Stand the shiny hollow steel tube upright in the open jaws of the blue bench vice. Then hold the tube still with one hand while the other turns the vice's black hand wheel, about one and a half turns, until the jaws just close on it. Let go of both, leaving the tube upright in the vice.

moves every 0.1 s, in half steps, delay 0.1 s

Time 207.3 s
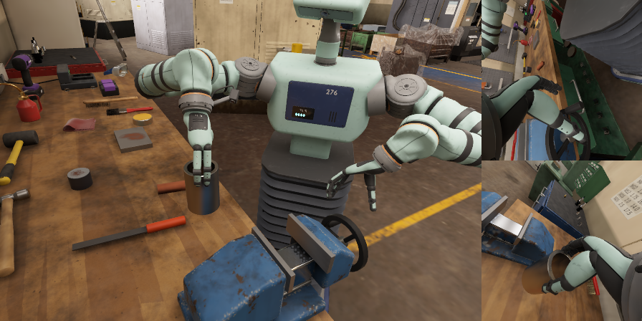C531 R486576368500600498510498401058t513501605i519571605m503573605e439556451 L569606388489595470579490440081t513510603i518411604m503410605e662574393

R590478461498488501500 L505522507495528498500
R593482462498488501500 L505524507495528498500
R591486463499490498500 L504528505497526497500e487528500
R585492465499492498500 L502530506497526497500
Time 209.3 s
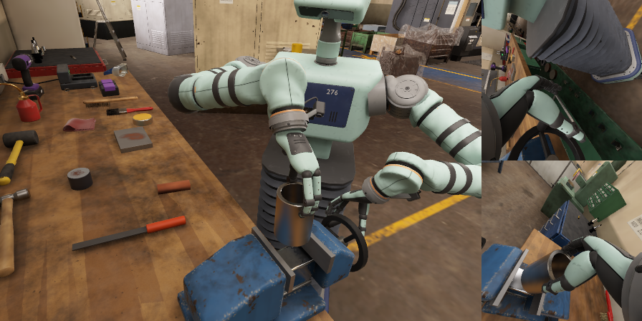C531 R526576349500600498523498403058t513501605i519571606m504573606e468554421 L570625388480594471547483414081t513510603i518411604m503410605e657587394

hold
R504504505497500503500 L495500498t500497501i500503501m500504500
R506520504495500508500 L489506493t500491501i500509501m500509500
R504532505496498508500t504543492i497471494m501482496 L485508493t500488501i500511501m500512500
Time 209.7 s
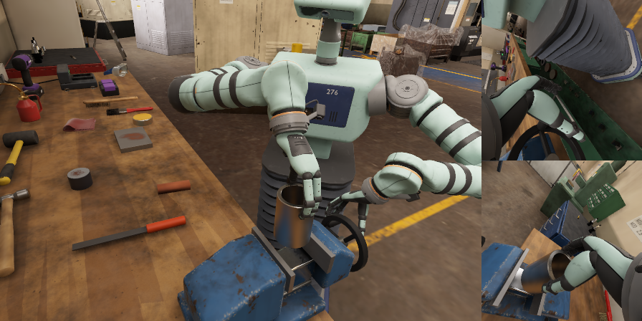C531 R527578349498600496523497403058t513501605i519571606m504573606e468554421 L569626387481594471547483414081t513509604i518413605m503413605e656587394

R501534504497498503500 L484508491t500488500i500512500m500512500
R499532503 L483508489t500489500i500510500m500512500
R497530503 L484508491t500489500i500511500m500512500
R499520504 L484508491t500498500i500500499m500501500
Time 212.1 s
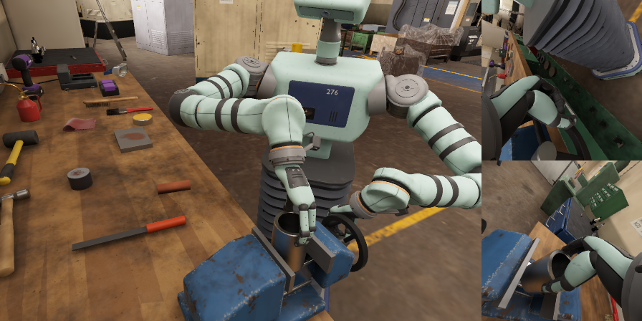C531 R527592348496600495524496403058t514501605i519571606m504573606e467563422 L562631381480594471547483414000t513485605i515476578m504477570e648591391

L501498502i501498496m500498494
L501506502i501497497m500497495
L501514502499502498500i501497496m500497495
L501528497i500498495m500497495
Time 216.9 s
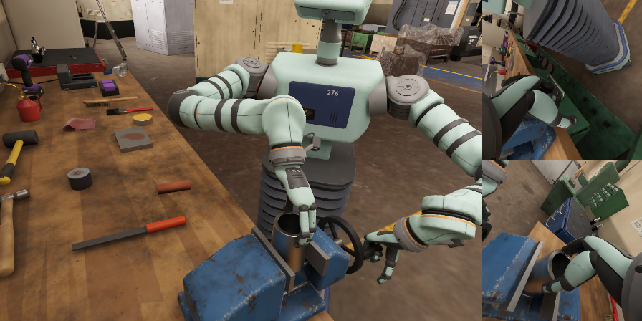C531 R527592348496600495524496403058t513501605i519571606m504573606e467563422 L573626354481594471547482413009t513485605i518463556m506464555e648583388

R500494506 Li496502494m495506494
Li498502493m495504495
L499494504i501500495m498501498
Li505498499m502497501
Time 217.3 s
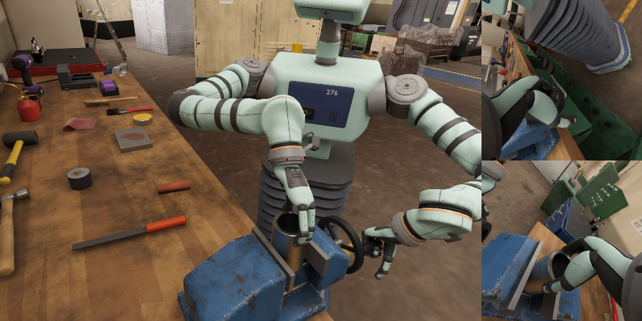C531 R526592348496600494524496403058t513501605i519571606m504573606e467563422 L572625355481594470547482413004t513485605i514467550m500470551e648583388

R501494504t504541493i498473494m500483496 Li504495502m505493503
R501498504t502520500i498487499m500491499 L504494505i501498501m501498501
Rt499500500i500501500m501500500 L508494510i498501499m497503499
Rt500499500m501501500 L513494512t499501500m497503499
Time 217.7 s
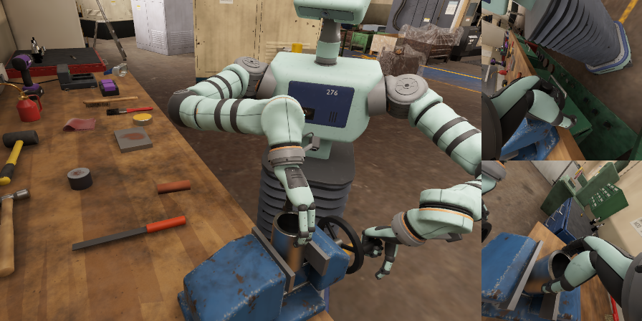C531 R526592348496600494524496403059t514500605i518572606m504573606e467563422 L572624355481594471547482413006t513485605i517466552m503467553e648583388

Rt500499500i501501500m501502500 L518492515t499502500i499500499
R500486506t500499500i500501500m500502500 L523490517t499503501i499499500m499499500
R502472506t500498500i500503500m500503500 L528490520t500505501i499501505m500499506
R500452506t500492499i499513499m500512499 L532486524t501513501i502493537m504484538
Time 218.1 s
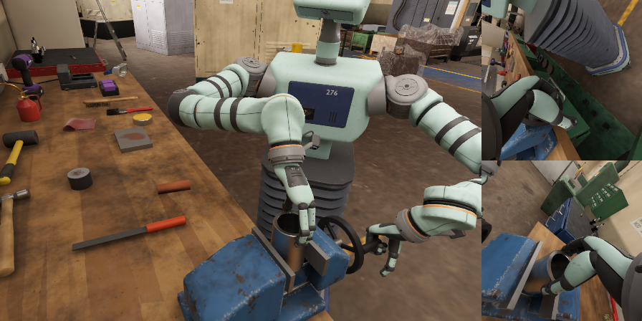C531 R527591348496600495524496403064t513498605i519574606m504576606e467563422 L576624358481594471547482413007t512488605i515468552m501469553e652582389

R498432507m499514499 L531480527t501517499i504467552m505452549
R488424515t500494499i499510499 L524474525t501516498i503457544m503435537
R477428525m499504500 L518466521t500511497i501455518m499456514
R468436535 L511462517i500472502m498483501
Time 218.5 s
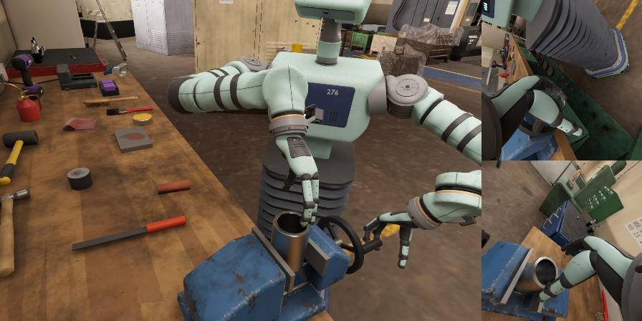C531 R525576351496600494524495403080t513490603i518588604m504590605e467555422 L582619363481594470547482413067t513506605i519435606m505419605e659579393

R460448542 L503460514t500503499i499484498
R464460541 L498464511i499492498m499499501
R476472532 L500468511t500501500
R486482520 L502474510i500498499m500499500
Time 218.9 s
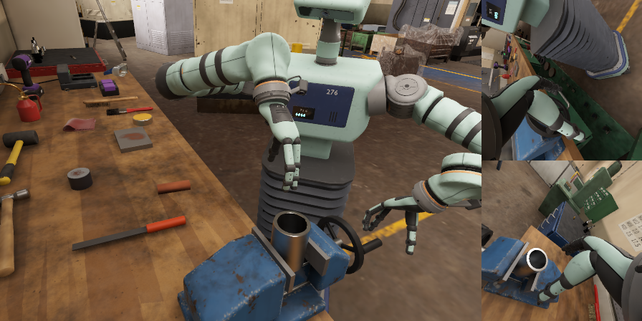C531 R518566359496600494524495403080t513489603i518589604m503590605e460548427 L583612365481594470547482413081t513510603i518413605m503411605e661574393

L500478506
L499484504
Li500497499
hold
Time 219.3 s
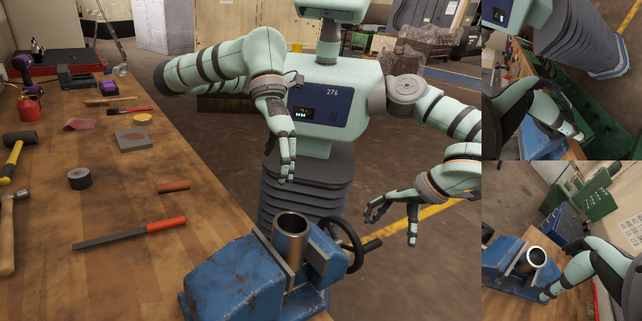C531 R517565360496600494524496403080t513489603i518589604m503590605e458547429 L583608366481594471547482413081t513510603i518415605m503411605e662572393

hold
hold
hold
hold
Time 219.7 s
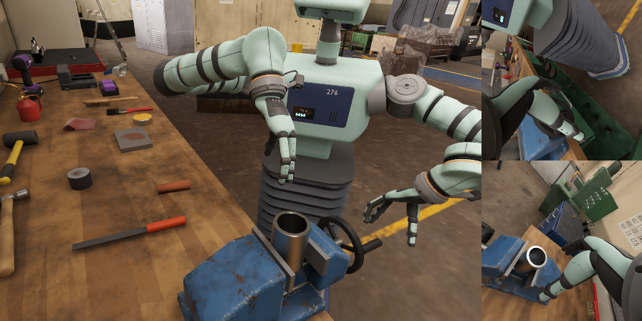C531 R517565360496600494524496403080t513489603i518589604m503590605e458547429 L583608366481594471547482413081t513510603i518412605m503411605e662572393

hold
hold
hold
hold
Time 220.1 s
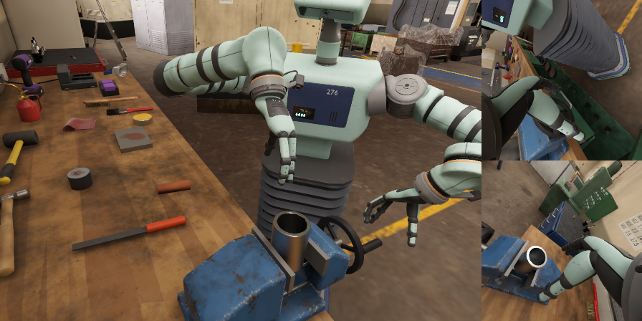C531 R517565360496600494524496403080t513489603i518589604m503590605e458547429 L583608366481594471547482413081t513510603i518412605m503411605e662572393

hold
hold
hold
hold
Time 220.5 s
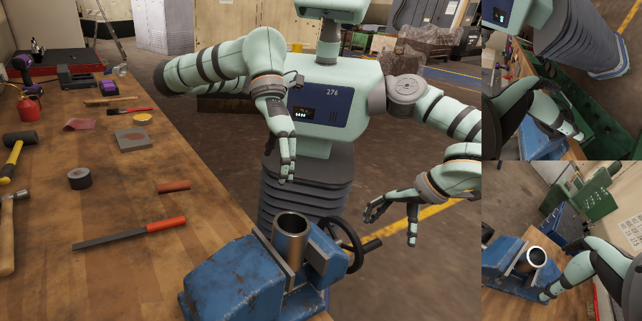C531 R517565360496600494524496403080t513489603i518589604m503590605e458547429 L583608366481594471547482413081t513510603i518412605m503411605e662572393

done
